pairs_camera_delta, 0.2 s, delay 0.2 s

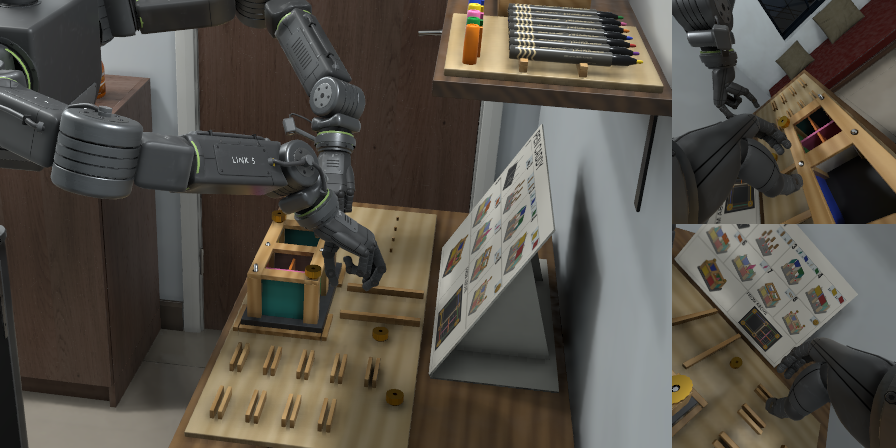R 21 81 1470, -5 89 45, 100 4 2, 34, tips 12 16 105, 20 63 105, 5 63 105, -8 34 56, -18 33 50. L -21 0 1632, -5 89 45, 2 -45 89, 35, tips 12 -16 104, 20 -63 106, 6 -63 105, -8 -34 56, -18 -32 50. Base. Camera 868, 4 -90 -44

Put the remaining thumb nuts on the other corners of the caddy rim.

R: position x=+43 y=+40 z=-59 rotation rx=+0.1 ry=-7.0 rz=-3.9 grip=+1 thumb thumb_x=+0 thumb_y=+0 thumb_z=+0 index index_x=+0 index_y=+1 index_z=+0 middle middle_x=+0 middle_y=+0 middle_z=+0 ring ring_x=+0 ring_y=+0 ring_z=+0 little little_x=+0 little_y=+0 little_z=+0 | L: position x=+55 y=+34 z=-62 rotation rx=+1.4 ry=-32.5 rz=-16.8 grip=+1 thumb thumb_x=+0 thumb_y=+0 thumb_z=+0 index index_x=+0 index_y=-1 index_z=+0 middle middle_x=+0 middle_y=+0 middle_z=+0 ring ring_x=+0 ring_y=+0 ring_z=+0 little little_x=+0 little_y=+0 little_z=+0 | base forward=+0 left=+0 turn_left=+0.0
